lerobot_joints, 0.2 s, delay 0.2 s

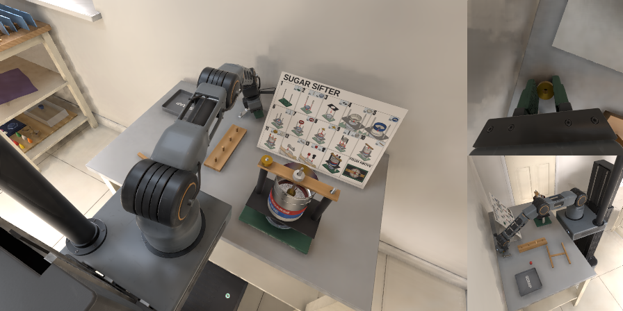R joints -8 77 46 -27 51 84, 703 23 20, 19 -33 -93, -86 -50 0, 27. Torso joints 509. Base. Camera -100 -217 741, 57 25 -78, 45 -89 5
{"j1.pos": -7.9, "j2.pos": 76.9, "j3.pos": 46.4, "j4.pos": -26.6, "j5.pos": 51.1, "j6.pos": 83.6, "grip.pos": 29, "t1.pos": 509.4, "forward.pos": 0.0, "left.pos": 0.0, "turn_left.pos": 0.0}

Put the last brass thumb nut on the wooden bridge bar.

{"j1.pos": -7.9, "j2.pos": 75.6, "j3.pos": 47.8, "j4.pos": -26.6, "j5.pos": 51.1, "j6.pos": 83.7, "grip.pos": 1, "t1.pos": 509.6, "forward.pos": 0.1, "left.pos": 0.0, "turn_left.pos": 0.0}
